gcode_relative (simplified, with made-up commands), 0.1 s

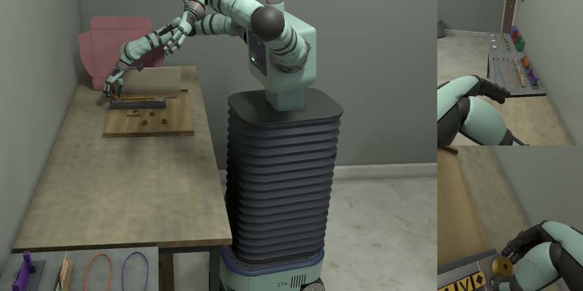R 605 -365 63, -1 -1 -100, 93 38 -1, 27, tips 13 20 104, 18 59 106, 3 59 105. L 484 234 458, 76 -17 -63, -2 -97 24, 81, tips 13 10 103, 18 -89 104, 3 -89 105. Base. Camera 718 1663 860, -24 -85 -46, -96 26 2

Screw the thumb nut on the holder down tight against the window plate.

T1 G91 G1 X-0.5 Y0.5 Z0.0 A0.0 B0.2 C9.2 S21.2
T1 M100 (thumb) -0.1 3.9 0.0
T1 M100 (index) -0.9 -4.6 0.1
T1 M100 (middle) -0.8 -4.8 0.0
